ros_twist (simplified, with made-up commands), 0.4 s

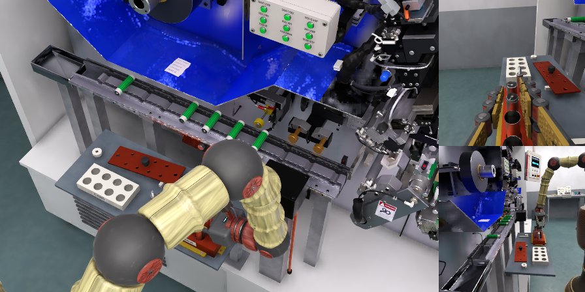R 455 254 113, -28 92 -29, 96 29 -1, 26. Base. Camera -29 -457 1428, 42 47 -78, 73 -68 -2

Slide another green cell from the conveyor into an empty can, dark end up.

twist: {linear: {x: 0.000, y: 0.000, z: 0.000}, angular: {x: 0.00, y: 0.00, z: 0.00}}
gripper: {position: 0.028}
cmd_vel: {linear: {x: 0.000, y: 0.000}, angular: {z: 0.000}}
